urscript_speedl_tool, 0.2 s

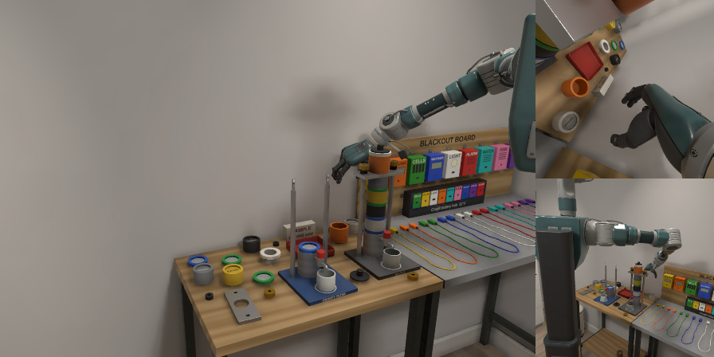R 266 391 1305, -19 87 46, -92 0 -39, 66, tips 15 6 125, 23 87 125, 6 87 126, -10 40 66, -21 39 59. Base. Camera 595, 0 29 96, 100 1 0

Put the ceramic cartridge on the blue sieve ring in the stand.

speedl(in_tool([0.086, -0.035, 0.153, 0.00, 0.00, 0.00]), a=5)
rq_move(80)
set_thumb([0.000, 0.000, 0.000])
set_index([0.000, 0.000, 0.000])
set_middle([0.000, 0.000, 0.000])
set_ring([0.000, 0.000, 0.000])
set_little([0.000, 0.000, 0.000])
set_base([0.000, 0.000, 0.00])
